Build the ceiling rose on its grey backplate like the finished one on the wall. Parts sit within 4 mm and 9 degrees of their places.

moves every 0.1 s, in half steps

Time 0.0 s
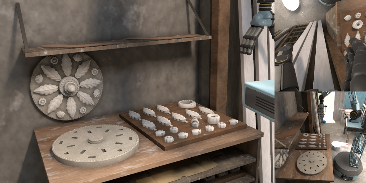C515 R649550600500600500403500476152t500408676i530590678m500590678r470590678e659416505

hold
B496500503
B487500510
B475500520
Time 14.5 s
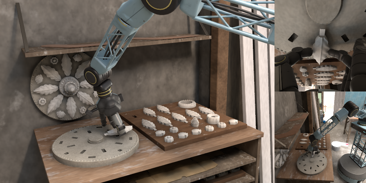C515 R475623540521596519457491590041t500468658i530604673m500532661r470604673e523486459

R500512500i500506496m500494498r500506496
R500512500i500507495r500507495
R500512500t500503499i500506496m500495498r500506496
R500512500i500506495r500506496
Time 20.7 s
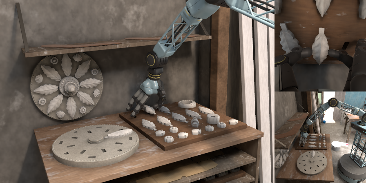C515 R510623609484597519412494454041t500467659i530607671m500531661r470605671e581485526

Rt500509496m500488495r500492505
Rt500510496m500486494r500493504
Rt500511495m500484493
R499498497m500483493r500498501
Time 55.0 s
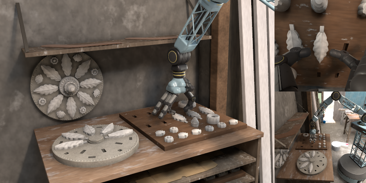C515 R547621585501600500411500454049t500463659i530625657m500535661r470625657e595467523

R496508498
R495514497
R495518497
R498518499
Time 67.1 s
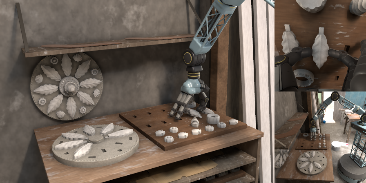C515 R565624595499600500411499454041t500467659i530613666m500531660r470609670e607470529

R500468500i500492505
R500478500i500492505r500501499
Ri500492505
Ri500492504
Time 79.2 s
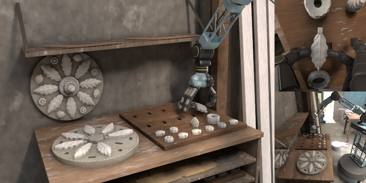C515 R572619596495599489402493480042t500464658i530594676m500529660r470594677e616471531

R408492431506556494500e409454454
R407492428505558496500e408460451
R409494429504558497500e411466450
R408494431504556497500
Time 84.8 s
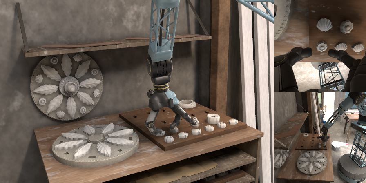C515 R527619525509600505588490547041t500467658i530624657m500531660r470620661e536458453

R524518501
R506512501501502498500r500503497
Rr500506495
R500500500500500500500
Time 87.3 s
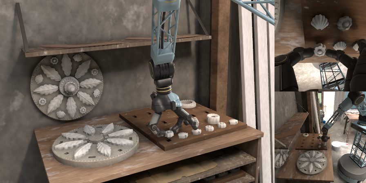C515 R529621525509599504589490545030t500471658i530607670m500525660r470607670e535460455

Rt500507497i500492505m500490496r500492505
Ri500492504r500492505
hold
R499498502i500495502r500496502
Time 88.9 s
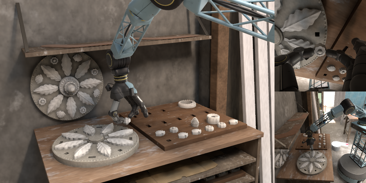C515 R482617554507600502568494573030t500471658i530595676m500525660r470595677e528482469

R452536527500490504500e492554532
R475528514500494504500e496532516
R493516505e499512506
Re501500503
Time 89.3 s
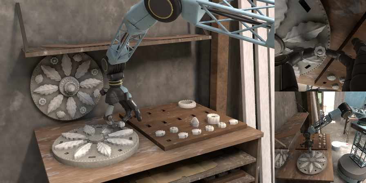C515 R477622556505600501565496576030t500471658i530595676m500525660r470595677e526491473

hold
R502498501
R502500501
hold
R500502500t500505498m500492497
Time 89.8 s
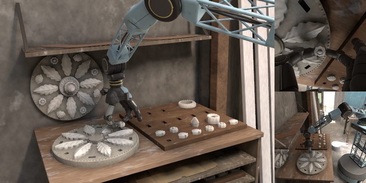C515 R477622557504600502565496576030t500471658i530595676m500525660r470595677e526490473

R500506500502502501500m500493498
R502508501t500504498m500494498r500501499
R502510501i500502499m500495498r500503498
R502512501t500503499i500505498r500506497
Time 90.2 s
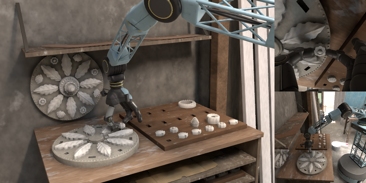C515 R477623557504600502566496575030t500471658i530596676m500525660r470596676e526491473

R500514500i500508496m500496498r500508496
R500514500t500502499i500508496r500508496
R500514500i500508496r500507496
R500510500i500507496m500497499r500506496
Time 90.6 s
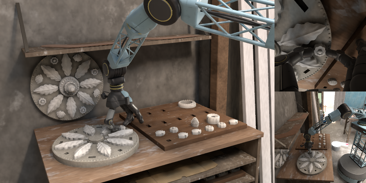C515 R477626557504600502566495575030t500471658i530606671m500525660r470605671e526493474

Ri500505497r500505497
Ri500504497r500505497
hold
Ri500502498
Rt500501500i500501500m500498500
R501498503t500500501i500499501m500499500r500499501
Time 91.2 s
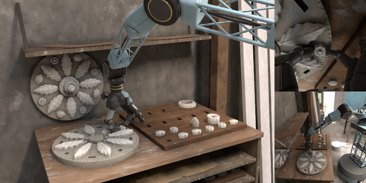C515 R477626557504600502566496575030t500471658i530611667m500525660r470611668e526493474

Rt500499500m500501500
Rt500499500
R503492499t500498500m500502500
R507476499500498500500t500498500m500502500
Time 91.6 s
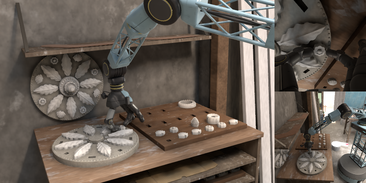C515 R477625557504600502566496575033t500470658i530610668m500526660r470610669e526493474

R525466495500490500500t500497500i500502498m500504500r500502498
R550464491500480500500i500509494m500504500r500508494
R578470485497468501500i500512492r500512491
R603478480497458501500i500511492r500511492
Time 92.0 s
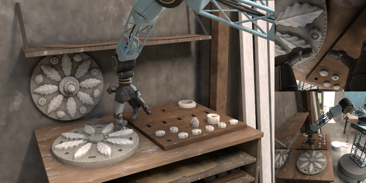C515 R489619555503600502552496585039t500468658i530620661m500530661r470618662e530481473

R619488477496450500500i500506495r500508494
R622494474496448500500i500504496
R622496474496448498500r500502498
R624498475498448499500i500502498
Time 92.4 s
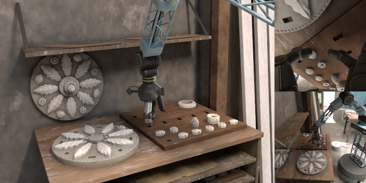C515 R515618550502600502517498599040t500467658i530621660m500530661r470623658e543464478

R624500475497448501500t500501500i500504496
R628502477496448500500r500503497
R627502479496448500500
R623504477497450501500
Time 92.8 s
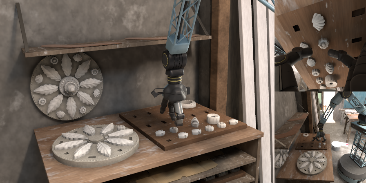C515 R540618545500600501479499598039t500468658i530622660m500530661r470622660e561452487

R611504478497454501500
R594506480498462499500
R567510486498472499500
R536512492498484499500
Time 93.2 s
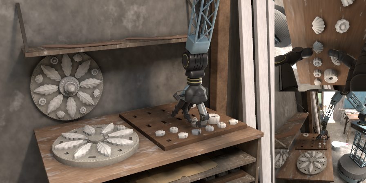C515 R558620542499600500455499589039t500468658i530622660m500530661r470622660e575446494

R517510498498494499500
hold
R500502500500500500500
hold
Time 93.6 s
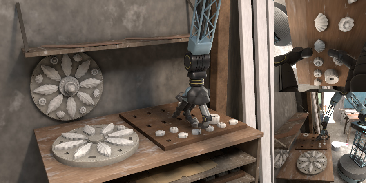C515 R559621542500600500454500589039t500468658i530622660m500530661r470622660e577447496

hold
R500508500
R500518500
R500524500
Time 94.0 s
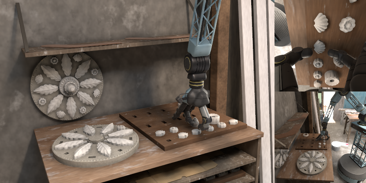C515 R559623542500600500454500589039t500468658i530622660m500530661r470622660e576448497

R500522500
R500518500
R500514500t500502500i500503497m500498500r500503497
R500508500t500505500m500494500
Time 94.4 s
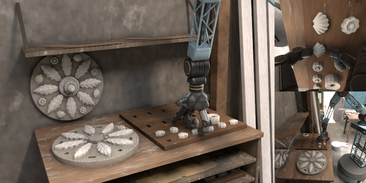C515 R559627542500600500454500589037t500469658i530621660m500529661r470622660e575451499

R500504500t500509500
Rt500504500m500494500
Rt500503500m500494500
Rt500499499i500503497m500496498r500503497
R501502498t500501497i500501499m500493496r500500499
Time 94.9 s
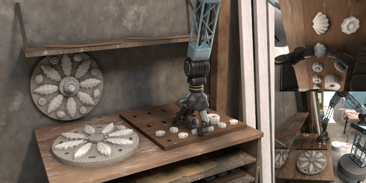C515 R559627542500600500454500589029t500472659i530621661m500524661r470621660e575451500

Rt500504496i500496503m500491495r500496503
Rt500505497i500494505r500493505
R500496500t500507497i500493505m500491497r500494504
R500490500i500495503r500497502
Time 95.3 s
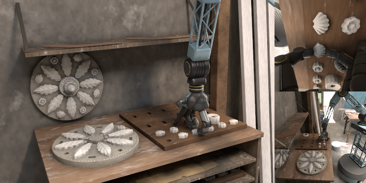C515 R559627542500600500454500589028t500471658i530613667m500523659r470609669e575451500

R500482500i500496503r500499500
R502474501t500507497i500494504
R502468501
R500468500i500498501
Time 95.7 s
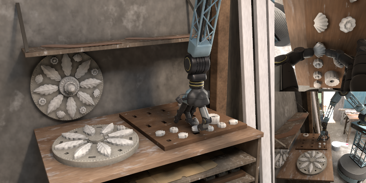C515 R559622542500600500454500589028t500472658i530606671m500523660r470603674e577448497

R500480500i500499501r500505497
Ri500498501
hold
Ri500500499
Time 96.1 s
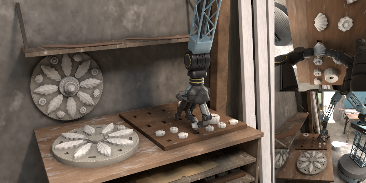C515 R559620542500600500454500589028t500472658i530604673m500523660r470607671e577446495

R498498499i500499500
R495490497500496500500i500497501
R487484495500490500500i500494503e492490482
R467480485500476500500e485490474
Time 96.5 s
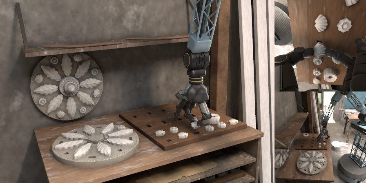C515 R558618541500600500451500587028t500472658i530601673m500523660r470607671e577445494

R445482475499460497500i500494503e481492472
R426484465499444497500e478494473
R411486459500436500500e474496473
R404490456500430500500
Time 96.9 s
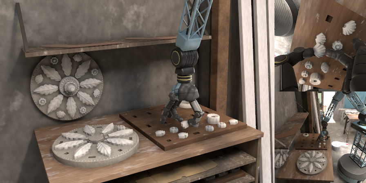C515 R544614535500600500423500564028t500472658i530596676m500523660r470607671e572443488

R402492455498428499500
R402494455498428499500
R404494456499430502500
R402496455499430502500
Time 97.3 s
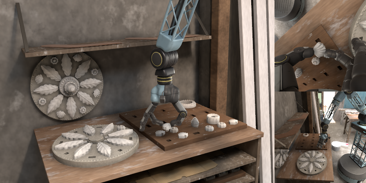C515 R524613525501600500402501517028t500472658i530595676m500523660r470607671e566445484

R403496457500430500500
R402498455498428499500
R404496456497430501500
R404496458499430502500
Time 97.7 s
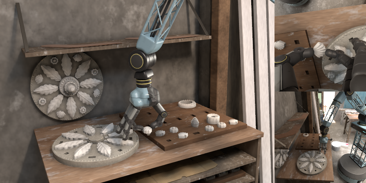C515 R503612516502600499406501467028t500472658i530595676m500523660r470607671e561449483

R404498458499430502500
R402500455498428499500
R402502455498428499500
R404502456499430502500
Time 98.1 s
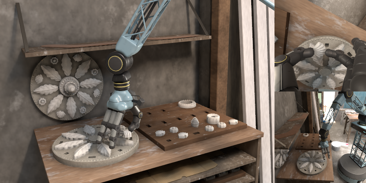C515 R483612506503600499435501424028t500472658i530595676m500523660r470607671e554456483

R404502456499430502500
R404504456497430501500
R407512457497432501500
R419526464497440501500
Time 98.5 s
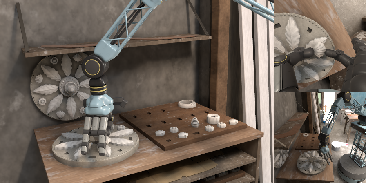C515 R464613497503600499480500402028t500472658i530595676m500523660r470607671e546466485

R436536471499452502500
R458536482499470502500
R478530491499486502500
R493516496501496503500
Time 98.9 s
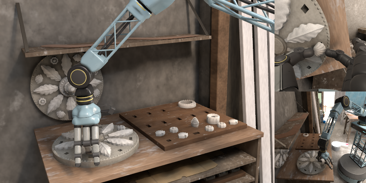C515 R454620493503600499504499400028t500472658i530595676m500523660r470607671e540477486

hold
hold
R502500501500500500500
Ri500499500m500492497
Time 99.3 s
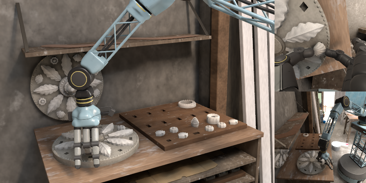C515 R454621492502600499505499400028t500472658i530595676m500523660r470607671e540477485

R502504501t500505498m500493498
R504506500499498502500t500504498m500495498
R504510500i500502499r500501499
R503510499t500503499i500505498m500496498r500503498
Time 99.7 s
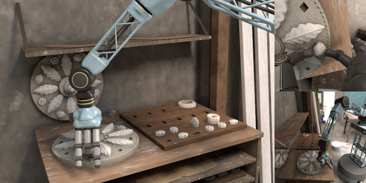C515 R454622493502600499506499400028t500472658i530595676m500524661r470607671e540477486

R501512498t500502499i500507497r500504497
R500512500i500508496r500507495
R499514502i500508496m500497498r500506495
R500512500i500507496r500507495
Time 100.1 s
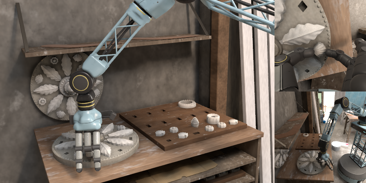C515 R454625493502600499506499400028t500472658i530603672m500524661r470609670e539479486

R500508500i500506496m500497499r500507495
Rt500502499i500504497
Ri500504497r500504497
Rr500502498
